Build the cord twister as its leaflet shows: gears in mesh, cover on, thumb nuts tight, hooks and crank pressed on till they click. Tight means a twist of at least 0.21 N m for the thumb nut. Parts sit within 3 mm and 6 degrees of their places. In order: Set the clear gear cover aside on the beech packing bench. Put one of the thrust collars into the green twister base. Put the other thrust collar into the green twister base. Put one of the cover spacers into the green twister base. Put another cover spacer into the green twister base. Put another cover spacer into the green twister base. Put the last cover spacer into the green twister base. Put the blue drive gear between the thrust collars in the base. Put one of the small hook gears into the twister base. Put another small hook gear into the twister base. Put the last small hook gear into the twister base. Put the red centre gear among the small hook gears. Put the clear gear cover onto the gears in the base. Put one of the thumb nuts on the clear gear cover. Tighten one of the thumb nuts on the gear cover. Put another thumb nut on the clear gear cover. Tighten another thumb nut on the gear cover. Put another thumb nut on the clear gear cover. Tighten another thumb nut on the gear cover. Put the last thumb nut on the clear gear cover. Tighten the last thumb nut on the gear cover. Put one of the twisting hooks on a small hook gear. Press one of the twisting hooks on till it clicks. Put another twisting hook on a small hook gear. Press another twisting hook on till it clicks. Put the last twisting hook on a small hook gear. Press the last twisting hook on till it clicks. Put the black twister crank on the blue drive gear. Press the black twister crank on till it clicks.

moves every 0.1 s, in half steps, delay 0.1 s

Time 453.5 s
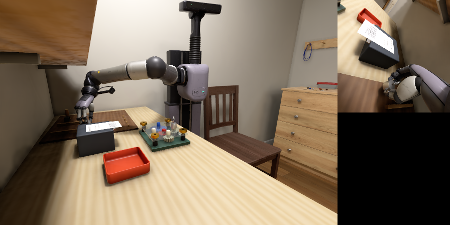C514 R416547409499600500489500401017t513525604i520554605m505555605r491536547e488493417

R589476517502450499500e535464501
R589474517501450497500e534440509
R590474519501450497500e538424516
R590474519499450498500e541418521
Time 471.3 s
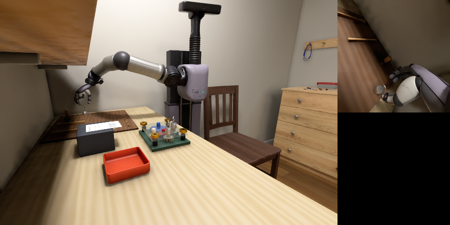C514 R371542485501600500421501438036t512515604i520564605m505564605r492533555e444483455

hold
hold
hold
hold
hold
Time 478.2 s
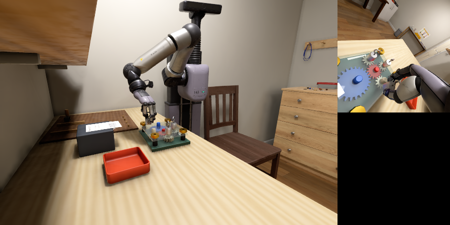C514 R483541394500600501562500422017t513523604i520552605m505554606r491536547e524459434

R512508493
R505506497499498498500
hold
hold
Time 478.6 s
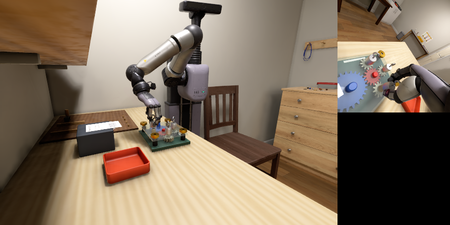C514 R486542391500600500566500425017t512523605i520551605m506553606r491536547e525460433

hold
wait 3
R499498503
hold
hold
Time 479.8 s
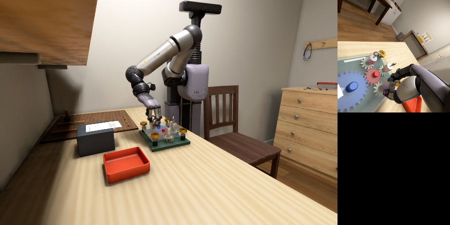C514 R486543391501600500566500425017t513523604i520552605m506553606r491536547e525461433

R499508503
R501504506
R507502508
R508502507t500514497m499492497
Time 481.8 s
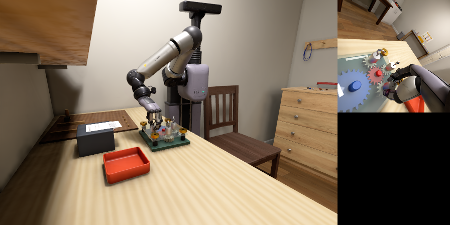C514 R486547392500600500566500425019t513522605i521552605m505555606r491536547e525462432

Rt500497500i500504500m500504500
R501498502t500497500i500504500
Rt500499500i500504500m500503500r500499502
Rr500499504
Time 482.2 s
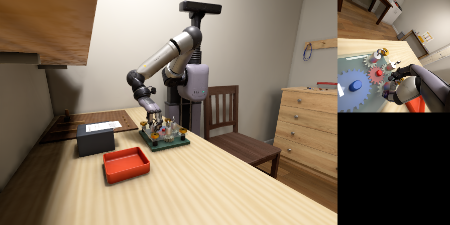C514 R486547392500600500566500425026t512519604i521556605m505559606r491536547e524462432

R501492502i499502500m500500499r500499504
R501482502r500499505
R501472502r500499504
R501468502r500499503
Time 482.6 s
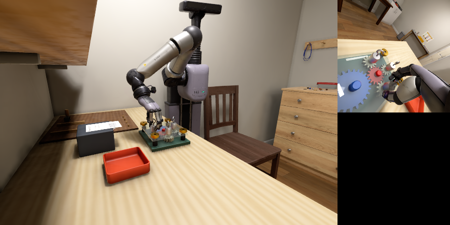C514 R486546392500600501566500425027t512519604i520559605m505559605r492534553e525462432

R503472501r500500502
hold
hold
hold
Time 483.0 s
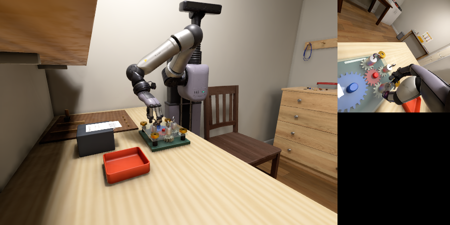C514 R486542392500600500566500425027t512519604i520559605m505559605r492534555e526460434

Rt500505500i500495500m500495500
R501498502
Rt500505500i500495500m500495500
Rt500504500i500495500m500495500
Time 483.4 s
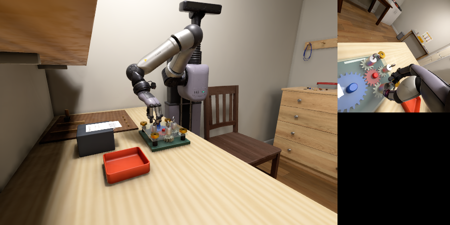C514 R486542392500600500566500425019t513523604i520555605m505555605r492534555e526460434

Rt500504500i500495500m500495500
Rt500504500i500495500m500495500
Rt500504500
Rt500503499i500498499
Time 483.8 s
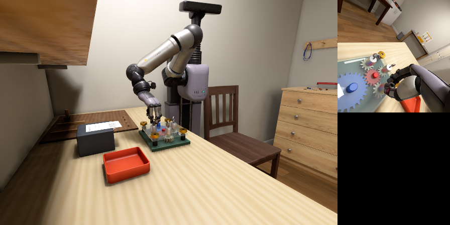C514 R486542392500600500566500425008t513528605i520549606m505549605r492534555e525460434

Rt501510497i499495498m500496498r500500498
Rt500503499i500498499m500498499r500499500
R501502502t501508497i499496499m500496498r500500499
R501508502t501514495i499493498m499493497r500500498
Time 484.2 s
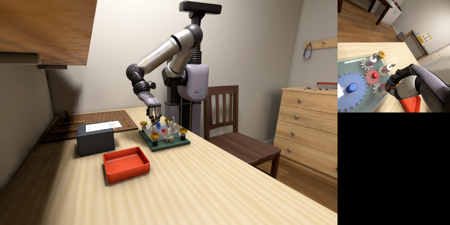C514 R486542392500600500566500425000t513533603i520546604m505546604r492534555e525460434

R501514502t502516493i498492497m499492496
R501518502t501514494r500500498
R501520502t500511495m500493497r500500498
R501524502t500510496i499495498m500494498r500500498
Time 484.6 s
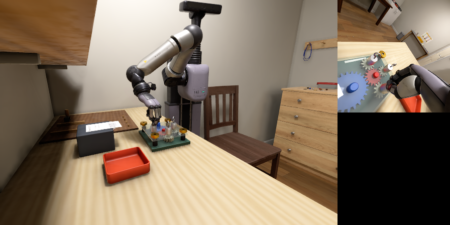C514 R486543392500600500566500425000t514536602i519543604m505545603r492534552e525460433

R500528500t500509496m500495498r500500498
Rt500509497i500496499m500496499r500500498
Rt500507497i500497499r500501498
Rm500497499r500501498
Rt500506498i500498500r500501498
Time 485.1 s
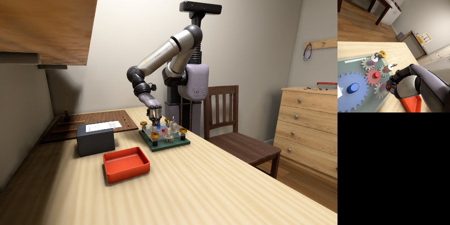C514 R487543392500600499566499425000t514536602i519543603m505544604r492535549e525461433

hold
R498524501t500509497i499497499m500496498r500501499
R498516501t500508497i499498499m500497499
R498504501
R498496501t500506498
R498488501t500505498i500499499m500498499
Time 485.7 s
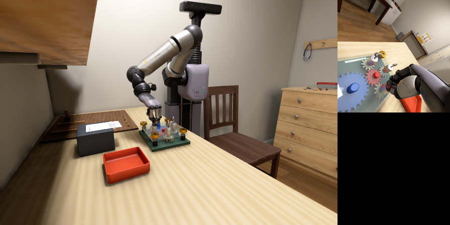C514 R487543392500600500566500425000t514536602i519543604m505544604r491536547e525461433

R500488500t500502500i500499500m500499500
Rt500499500i500500499m500501500
Rt500498500i500501500m500502500
Rt500497500i500503500m500503500
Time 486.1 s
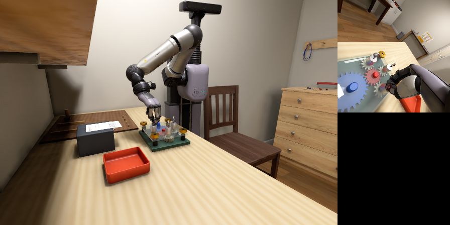C514 R486542392500600500566500425000t514534603i519544604m506545604r491536547e525460434

Rt500496500i500504501m500504500
R501498502t499488501i500512501m500512500r500499504
Rt499488501i500512501m500512501r500498505
Rt499490501i501510501r500498506
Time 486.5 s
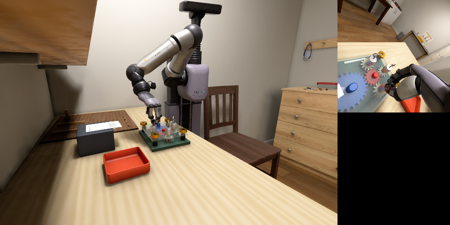C514 R486542392500600500566500425010t514529603i519550605m506551604r492536548e525460434

Rr500499504
Rr500500503
Ri500501500m500501500
Rr500500501
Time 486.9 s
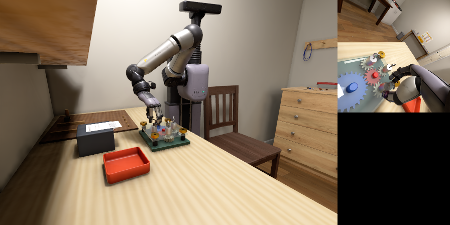C514 R486542392500600500566500425029t513519604i520560606m506560605r492534555e525460434

R501508502t500499500
R501516502
R501524502
R503524501
R503518501
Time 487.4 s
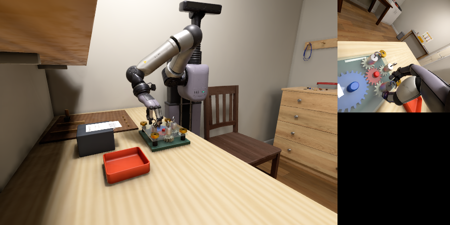C514 R486544392500600500566500425030t513518604i520560605m506561605r492534555e525461433

hold
R501502502
Rt500504500i500495500m500496500
Ri500494500m500495500
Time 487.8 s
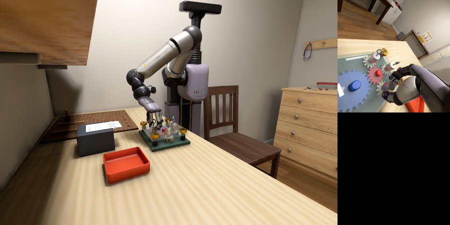C514 R486546392500600500566500425030t513518604i520560605m506561605r492534555e524462432

Rt500504500i500494500m500495500
Rt500504500i500494500m500495500
Ri500494500m500495500
Rt499500500i500498500m500499500
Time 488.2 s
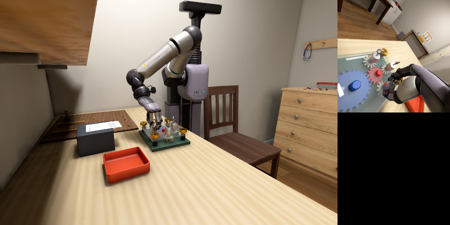C514 R486546392500600500566500425020t513522604i520554606m506556605r492534555e524462432

Rt500505499i499498499m500498499
Rt501510498i499496498m499496498r500500498
Rt501511497i499495498m499495498
R501494502r500500497
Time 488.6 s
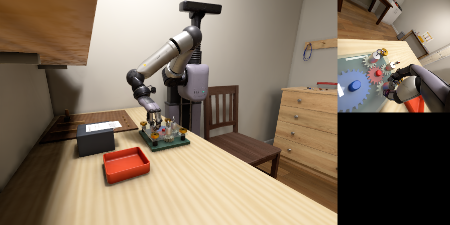C514 R486546392500600500566500425018t513523604i520553606m505555605r492534555e524462432

R501490502t501511497i499493498m500493498
R503484501r500500498
R503484501r500500498
hold
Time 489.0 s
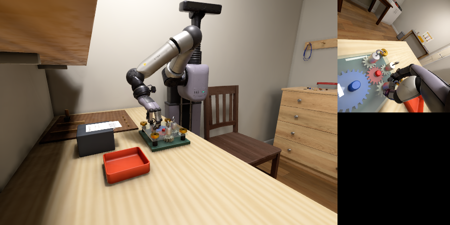C514 R486545392500600500566500425017t513524604i520552605m505554605r492534552e524461432

R501490502r500500498
hold
Rt500511497i499494498r500501498
hold
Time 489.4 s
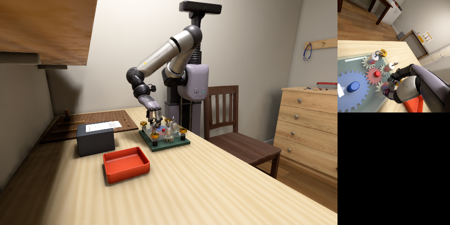C514 R486545392500600501566500425017t513523604i520552605m505554606r492534549e525461433

hold
R501496502t500506499i499497500m500497499
R501500502t501500500i499500500m500499500r500499501
R502502504t500499500i500501500m500502500
R500500504t500497500i500503500m500503500
R502484504t500496500i500504500m500504500
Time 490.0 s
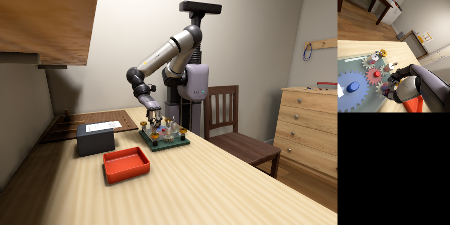C514 R486545392500600500566500425019t514522605i520553606m505555606r492534549e525461433

R501462502i500504500m500504500
R501428502t500499500
R496402505500504500500t500499500i500504500m500503500r500500502
R480400513500510500500t499496500i500507500m500504499r500500504
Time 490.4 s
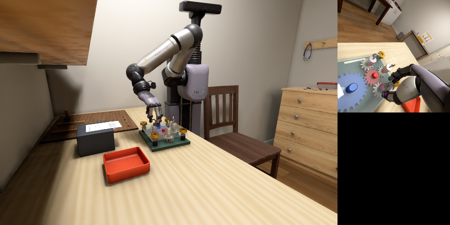C514 R486540392500600500566500425027t514519605i520557606m505560606r492534549e526459435

R462416526500520500500r500500504
R439450538500530500500r500500504
R419482548500538500500
R406504553500544500500
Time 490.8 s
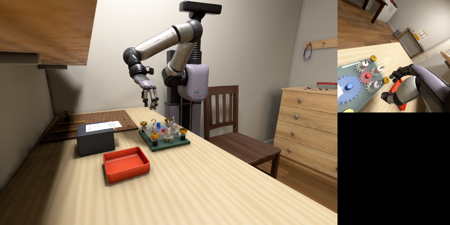C514 R481526395500600500559500419036t513515605i520564606m505564605r492534554e526453441

R401514556500548500500r500500501
R402516558500548500500
R402516558501548502500
R403516560501548502500
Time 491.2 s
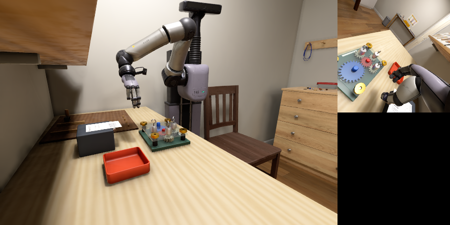C514 R465527403501600500536500407037t513515605i520564606m505564605r492533555e518452439

R402518558501548502500
R402518558500548500500
R402518558500548500500
R402516558501548502500
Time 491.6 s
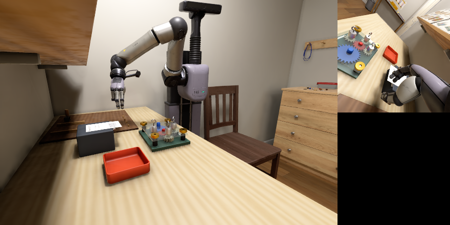C514 R449530413501600500510500401037t513515605i520564606m505564605r492533555e508452437

R402516558501548502500
R402516558501548502500
R402518558499548503500
R402518558499550503500
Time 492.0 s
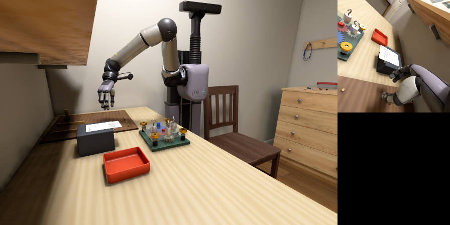C514 R432533422501600500483500401037t513515605i520564606m505564605r492533555e497454435

R402518558501548502500
R402516558500548500500
R402516558500548500500
R402516558501548502500
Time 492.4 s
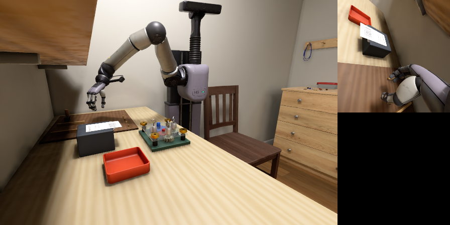C514 R416536431500600500457500410037t513515605i520564606m505564605r492533555e485457435

R402516558501548502500
R404516557499548503500
R401516556499550503500
R401518556499550503500
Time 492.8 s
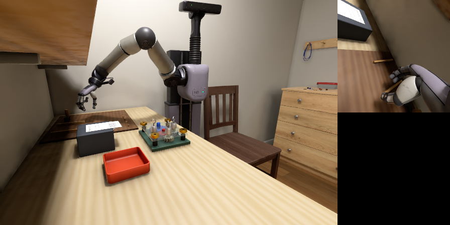C514 R399539441501600500434501425037t513515605i520564606m505564605r492533555e474462436

R403518555501548502500
R412516552501544502500
R423514547500538500500
R446518531498528501500
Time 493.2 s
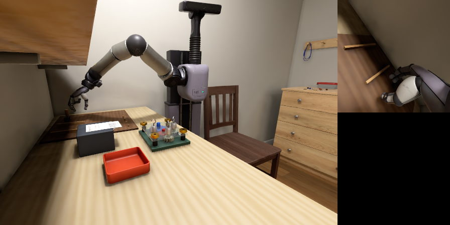C514 R383543450500600500416501446037t513515605i520564606m505564605r492533555e464469438

R468520520
R487516509501508502500
hold
R500502500
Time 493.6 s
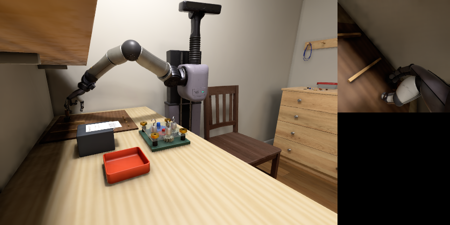C514 R376546454501600500410500456037t513515605i520564606m505564605r492533555e459473440

hold
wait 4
R504498498
hold
hold
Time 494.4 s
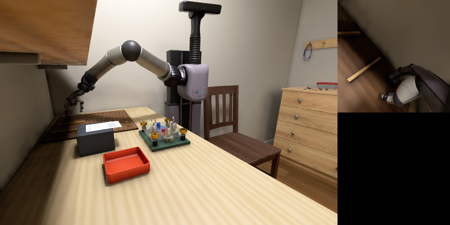C514 R376546454500600500410500457037t513515605i520564606m505564605r492533555e458474440

R502498499
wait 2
Re500508496
Re500526484
Re504542473
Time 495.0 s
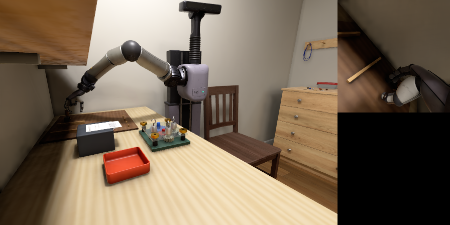C514 R376546454500600500410500457037t513515605i520564606m505564605r492533555e459474440

Re503554469
Re503560469
Re503564471
Re501562477
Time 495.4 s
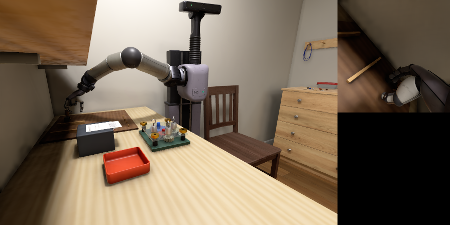C514 R376546454500600500410500457037t513515605i520564606m505564605r492533555e459481435

Re502566478
Re498554488
hold
hold
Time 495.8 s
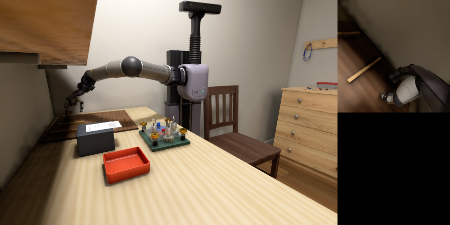C514 R376546454500600501410500457037t513515605i520564606m505564605r492533555e460491431

hold
hold
R492498498
R479500495
R462500493498500501500
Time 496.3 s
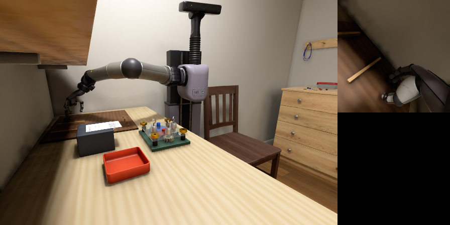C514 R375546454500600500410500457037t513515605i520564606m505564605r492533555e460493431

R455498493
R458496493
R469496494
R482498496
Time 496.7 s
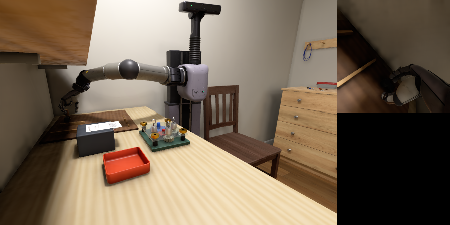C514 R369546453500600500410500457037t513515605i520564606m505564605r492533555e455494435

hold
hold
hold
hold
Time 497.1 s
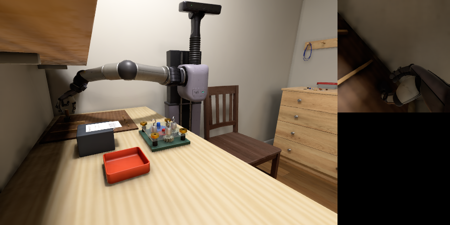C514 R366546452500600500410500457037t513515605i520564606m505564605r492533555e454495436

R495510498
R488522495
R485536492
R485542492t500501500i500498500
R490542494t500506499i500496499m500497499
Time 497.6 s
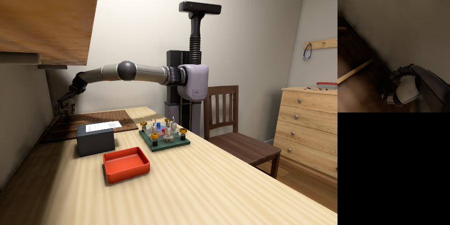C514 R364550452500600500410500457037t513515605i520564606m505564605r492533555e453496437

R495536498t500503500i500497500m500497500
R500524500t500507499i499496499m500497499r500500499
Rt500499500i500499500m500501500r500501500
Ri500501500m500500501
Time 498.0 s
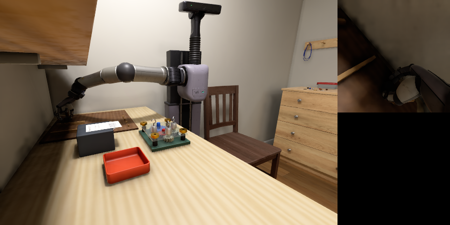C514 R363556451500600500410500457029t513519604i520560605m505561605r492534555e451497439

Ri500497501m500497501r500500501
Ri500495500m500496500
Ri500494500m500495500
Ri500494500m500495500
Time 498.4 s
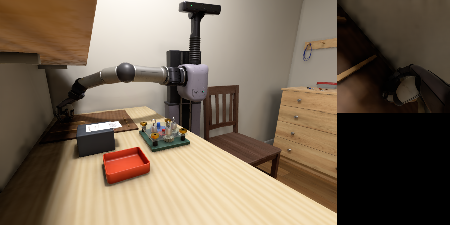C514 R363557451500600500410500457028t513518604i520557606m505559605r492534556e451497439

Ri500494500m500495500
Ri500494500m500495500
Ri500498500m500495500
Ri500499499m500495500
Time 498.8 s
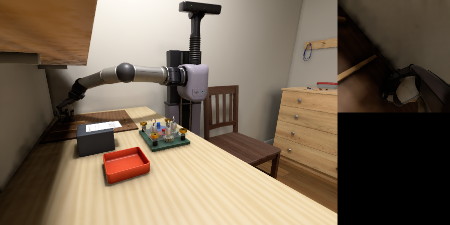C514 R363557451500600500410500457022t513517604i520551606m505553605r492534556e451497439

Rt500501500i500498499m500499499
Rt500506499i499494498m500498498r500500499
Rt501513498i498491498m500494497r500500497
Rt501517496i498489497m500492497
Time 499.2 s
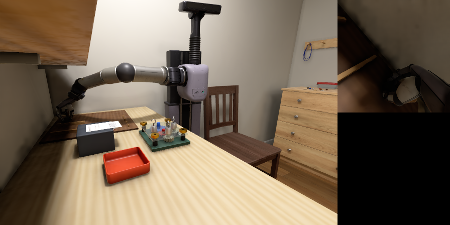C514 R363557451500600500410500457019t513519604i520550606m505551605r492534555e451497439

Rt501514497m499493497r500500497
Rt501512497i499490496
Rt502514496i498490496r500500498
Rt502515496i498489496m500493497r500500498
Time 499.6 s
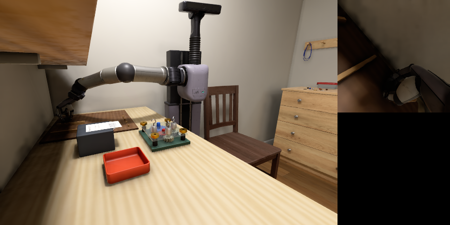C514 R363557451500600499410500457017t512520604i521550606m505550605r492534552e451497439

Rt502517496i497489496r500500498
Rr500500498
Rt502518495i497488496m500492497r500501498
R503488501r500501498
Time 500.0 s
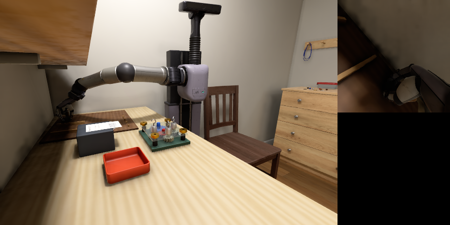C514 R363557451500600500410500457016t512521604i520550606m505549605r492534549e451497439

R503474501i498487495
R508464498501496502500
R518466495501492502500r500501499
R541474487500484500500
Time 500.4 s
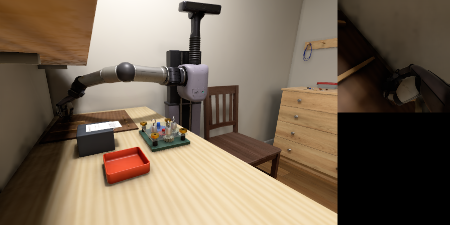C514 R363553451500600500410499456016t512520604i522549606m505549605r492535548e451497438

R565482478500474500500
R591486471500462500500
R609486466502454499500
R619486463502452499500t504518494
